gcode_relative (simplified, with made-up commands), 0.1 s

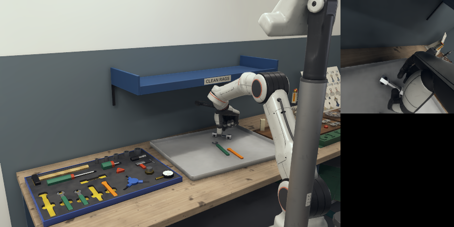R 785 -201 851, 7 -9 -99, 63 -77 11, 20, tips 24 37 155, 24 95 156, 9 61 105, -14 57 94, -31 55 85. Base. Camera -526 694 1436, 87 -39 -29, -41 -91 -1

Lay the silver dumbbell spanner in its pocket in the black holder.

G91 G1 X-0.1 Y-0.2 Z-5.5 A0.7 B0.7 C0.0 S12.2
